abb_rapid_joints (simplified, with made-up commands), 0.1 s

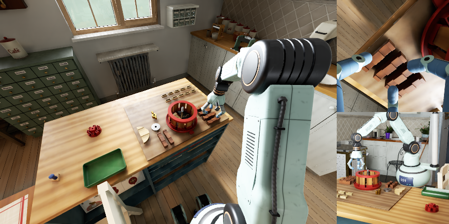R joints 27 27 94 7 52 -59, 451 -231 107, 0 2 -100, 88 47 1, 57, tips 0 -45 146, 28 16 133, -28 16 133. Torso joints 237. Base. Camera 50 184 664, 64 -22 -73, -33 -94 0
MoveAbsJ [27.1,26.6,93.6,6.7,52.2,-59.0], v10, fine, tool0;
g_MoveTo 57.1;
Set_thumb [0.0,-45.3,146.1];
Set_index [27.7,16.3,133.4];
Set_middle [-28.0,16.3,133.4];
Set_torso [236.5];
Set_base [0.0,0.0,0.0];

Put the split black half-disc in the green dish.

MoveAbsJ [23.9,26.3,91.1,7.5,55.4,-76.3], v300, fine, tool0;
g_MoveTo 51.1;
Set_thumb [0.0,-34.6,135.4];
Set_index [27.8,16.3,132.5];
Set_middle [-28.0,16.3,132.5];
Set_base [0.0,-0.1,0.0];
